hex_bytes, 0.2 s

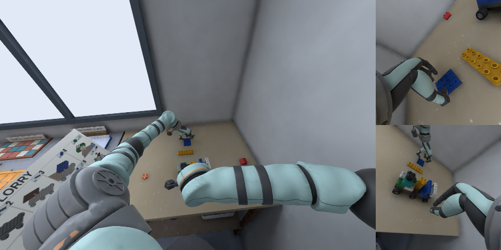R 26 453 229, 0 100 0, 34 0 94, 0, tips 13 31 105, 14 47 106, 5 36 62. L -39 596 586, 0 100 0, -100 0 -10, 25, tips 13 -13 93, 13 -66 93, 5 -37 61. Base. Head 40 35. Camera 622, -3 63 78, 100 5 0

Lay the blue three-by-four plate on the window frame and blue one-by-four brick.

80580280680C7FC804FFF8008008008008008008008008008047FE80380080080098D800800800800800800800800800800800800800800
